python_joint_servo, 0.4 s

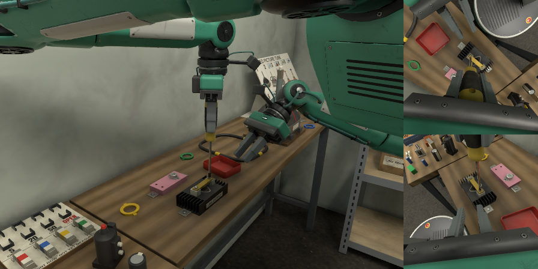R joints 8 20 -38 120 -125 73 -40, 391 32 102, 2 77 -63, 100 -3 -1, 24. L joints 81 37 -95 126 78 -87 -39, 419 111 191, 0 1 -100, -78 62 1, 31. Torso joints 685. Camera -116 492 414, 78 -51 -35, -55 -83 0
right.servo_j([0.139, 0.350, -0.656, 2.097, -2.174, 1.281, -0.695])
right.gripper.move(0.024)
left.servo_j([1.410, 0.650, -1.656, 2.208, 1.353, -1.515, -0.672])
left.gripper.move(0.031)
torso.move(0.685)

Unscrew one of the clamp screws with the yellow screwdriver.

right.servo_j([0.139, 0.350, -0.656, 2.096, -2.174, 1.281, -0.696])
left.servo_j([1.347, 0.649, -1.597, 2.195, 1.328, -1.556, 0.193])
left.gripper.move(0.000)
